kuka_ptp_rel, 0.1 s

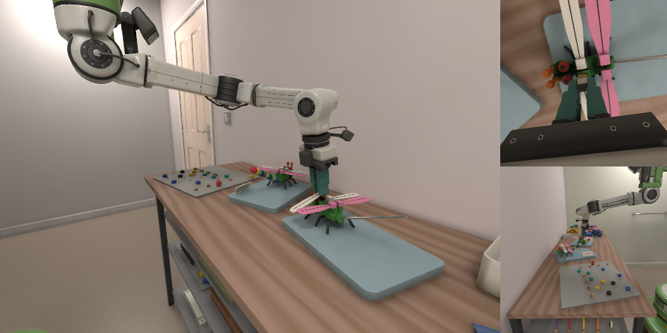R joints 0 80 95 74 -73 -78 116, 789 -365 120, 16 -3 -99, -21 -98 0, 15. Torso joints 517. Base. Camera 306 -750 325, 54 81 -23, 83 -55 -1

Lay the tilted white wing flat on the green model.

PTP_REL {A1 1.16, A2 -0.40, A3 -1.13, A4 -4.07, A5 -2.83, A6 -1.99, A7 3.50}
GRIP(11.0)
